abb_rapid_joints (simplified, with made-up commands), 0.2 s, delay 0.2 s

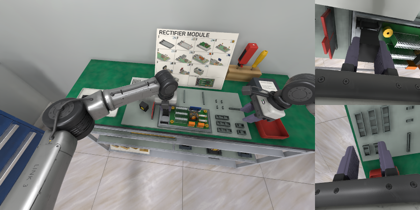R joints 58 77 -51 115 97 -87 -40, 436 -389 151, 7 27 -96, 97 -24 0, 36. L joints 83 4 -90 75 84 -84 -121, 552 -77 72, 1 -7 -100, -21 -98 7, 28. Torso joints 278. Camera 230 -6 585, 55 -5 -84, -9 -100 0
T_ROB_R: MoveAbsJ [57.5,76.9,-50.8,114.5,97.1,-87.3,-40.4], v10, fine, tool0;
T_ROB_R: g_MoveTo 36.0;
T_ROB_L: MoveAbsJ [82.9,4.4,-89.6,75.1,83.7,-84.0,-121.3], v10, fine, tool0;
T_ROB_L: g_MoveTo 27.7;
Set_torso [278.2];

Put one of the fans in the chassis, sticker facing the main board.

T_ROB_R: MoveAbsJ [57.5,76.8,-50.8,114.5,97.1,-87.3,-40.4], v10, fine, tool0;
T_ROB_L: MoveAbsJ [83.3,2.1,-90.8,71.8,84.1,-86.7,-122.1], v80, fine, tool0;
T_ROB_L: g_MoveTo 0.0;
